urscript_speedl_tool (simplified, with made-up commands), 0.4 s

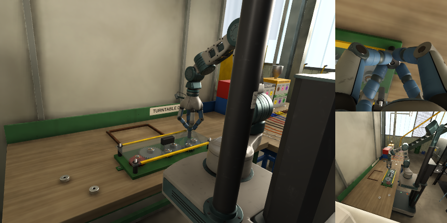R 130 367 959, -1 100 0, 100 1 4, 17, tips 0 -11 152, 16 0 156, 0 25 159, -22 0 158. Base. Camera 443, 2 30 96, 100 -6 0

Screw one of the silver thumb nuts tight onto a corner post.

speedl(in_tool([0.001, -0.001, 0.002, 0.00, 0.00, 0.28]), a=5)
rq_move(255)
set_thumb([0.000, -0.004, 0.003])
set_index([0.000, 0.010, 0.001])
set_middle([0.005, 0.002, 0.003])
set_ring([-0.008, 0.008, 0.009])
set_base([0.000, 0.000, -0.003])
